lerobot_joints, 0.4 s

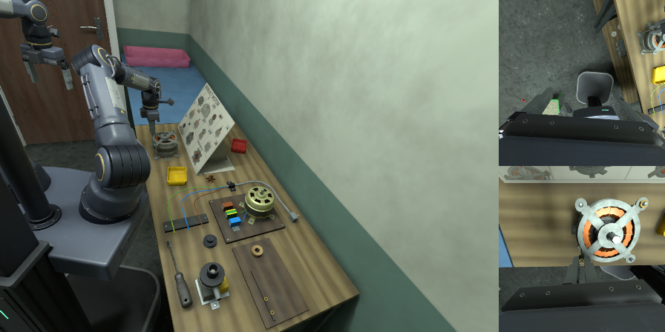R joints -44 75 -59 72 43 62 47, 569 -64 96, -1 0 -100, -83 -56 0, 9. L joints -23 6 -8 103 -19 77 20, 381 203 340, 0 0 -100, 0 -100 0, 110. Torso joints 561. Base. Camera -442 -504 780, 79 -4 -61, 9 -98 18
{"right_j1.pos": -43.5, "right_j2.pos": 75.4, "right_j3.pos": -59.0, "right_j4.pos": 72.0, "right_j5.pos": 43.0, "right_j6.pos": 61.8, "right_j7.pos": 46.6, "right_grip.pos": 8, "left_j1.pos": -22.7, "left_j2.pos": 5.8, "left_j3.pos": -8.4, "left_j4.pos": 102.7, "left_j5.pos": -19.1, "left_j6.pos": 77.5, "left_j7.pos": 19.5, "left_grip.pos": 100, "t1.pos": 560.5, "forward.pos": 0.0, "left.pos": 0.0, "turn_left.pos": 0.0}

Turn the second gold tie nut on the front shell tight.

{"right_j1.pos": -46.1, "right_j2.pos": 80.3, "right_j3.pos": -67.5, "right_j4.pos": 71.9, "right_j5.pos": 52.3, "right_j6.pos": 66.3, "right_j7.pos": 93.3, "right_grip.pos": 0, "left_j1.pos": -22.8, "left_j2.pos": 5.8, "left_j3.pos": -8.3, "left_j4.pos": 102.6, "left_j5.pos": -19.1, "left_j6.pos": 77.5, "left_j7.pos": 19.5, "left_grip.pos": 100, "t1.pos": 560.2, "forward.pos": 0.0, "left.pos": 0.0, "turn_left.pos": 0.0}
